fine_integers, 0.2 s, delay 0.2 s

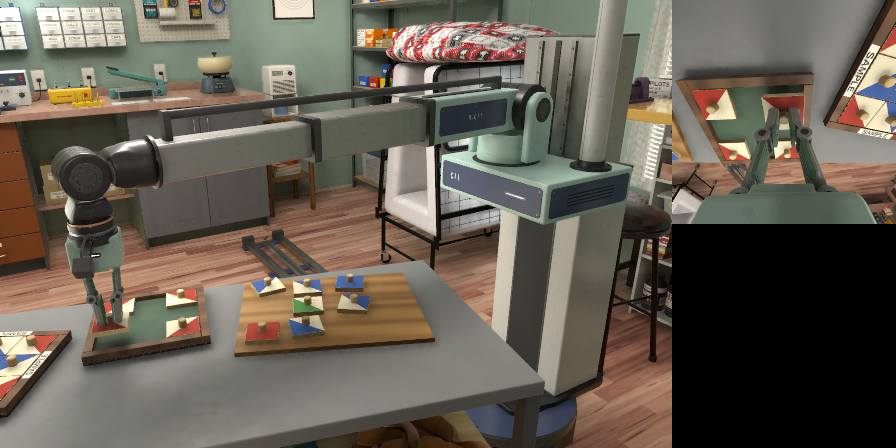R 1010 124 65, 0 0 -100, 98 -20 0, 12. Base. Camera 1031 948 475, -44 -83 -34, -88 47 -3
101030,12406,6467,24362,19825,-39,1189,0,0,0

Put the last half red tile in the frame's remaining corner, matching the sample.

101065,12572,6317,24326,19891,-50,7,-1,18,0
